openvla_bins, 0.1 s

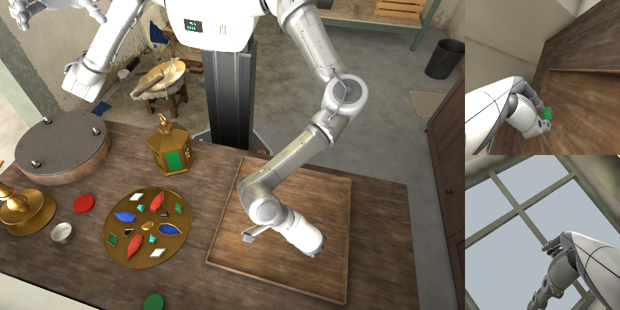R -297 -251 493, 44 77 -47, -85 19 -49, 104, tips 9 -10 133, 25 112 135, 7 113 135, -11 113 131. L 209 240 767, 37 31 88, -73 -49 47, 8, tips 15 -32 134, 17 -65 136, 7 -47 72, -11 -45 63. Base. Camera 806, -2 -63 -77

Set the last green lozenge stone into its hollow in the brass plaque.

128 128 128 128 128 128 255 128 128 128 128 128 128 128 128 128 128 128 128 109 126 128 128 141 144 0 128 127 128 128 128 128 128 128 128 128 127 127 128 128 128
